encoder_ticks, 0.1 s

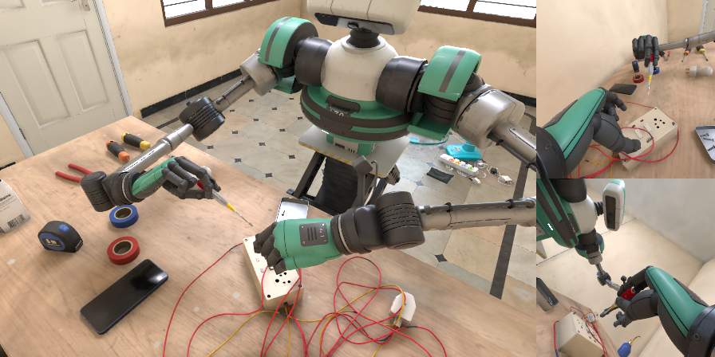R joints 66 21 -43 48 151 -109 -104, 502 -71 153, -31 88 -37, -47 20 86, 0, tips 23 42 122, 25 57 126, 4 47 121, -10 41 57, -19 34 62. L joints 85 63 -78 108 110 -42 -6, 501 94 108, -10 -42 -90, -69 68 -25, 44, tips 15 -4 125, 15 -82 126, 6 -44 74, -10 -40 66, -21 -39 59. Torso joints 236. Camera 804 295 562, -62 -47 -63, -61 79 1
2804,2291,1559,2592,3762,812,866,0,23,42,122,25,57,126,4,47,121,-10,41,57,-19,34,62,3009,2762,1161,3282,3300,1574,1982,44,15,-4,125,15,-82,126,6,-44,74,-10,-40,66,-21,-39,59,236

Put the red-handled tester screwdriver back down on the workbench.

2804,2291,1559,2592,3762,812,866,0,18,62,112,21,40,119,6,43,118,-10,41,57,-18,34,62,2980,2775,1206,3314,3323,1594,1804,30,15,-13,125,15,-70,126,6,-44,74,-9,-40,66,-21,-39,59,236
